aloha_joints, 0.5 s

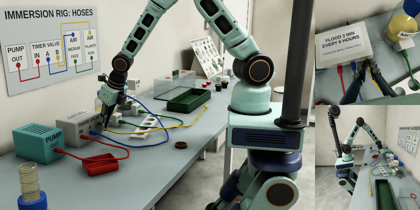R joints -21 33 -19 114 3 13 21, 573 7 55, 37 -12 -92, -29 -96 1, 13. Torso joints 368. Base. Camera 112 1126 495, 20 -94 -29, -98 -21 -1
[-0.366, 0.579, -0.330, 1.990, 0.049, 0.232, 0.360, 0.10, 0.368, 0.000, 0.000, 0.000]

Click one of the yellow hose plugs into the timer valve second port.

[-0.375, 0.563, -0.338, 2.017, 0.050, 0.201, 0.365, 0.00, 0.368, 0.001, 0.000, -0.001]
